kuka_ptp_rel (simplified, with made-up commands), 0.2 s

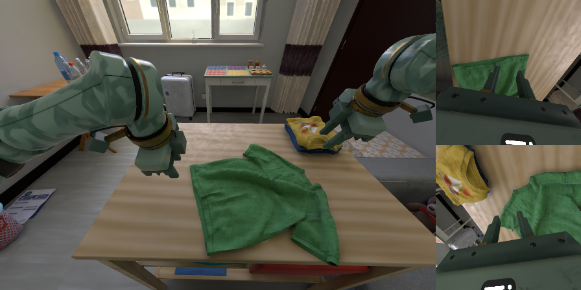R joints 118 62 -79 112 123 -112 4, 563 -304 185, 36 2 -93, -92 15 -35, 36. L joints 106 32 -67 124 135 -137 51, 480 104 164, 30 -3 -95, 95 3 30, 36. Torso joints 162. Base. Head 0 39. Camera 237 0 424, 78 0 -63, 0 -100 0

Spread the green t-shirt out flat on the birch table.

R: PTP_REL {A1 -0.38, A2 -0.94, A3 0.15, A4 0.71, A5 -1.53, A6 0.11, A7 -1.28}
L: PTP_REL {A1 0.40, A2 1.53, A3 -0.38, A4 -0.75, A5 0.70, A6 -0.94, A7 -2.27}
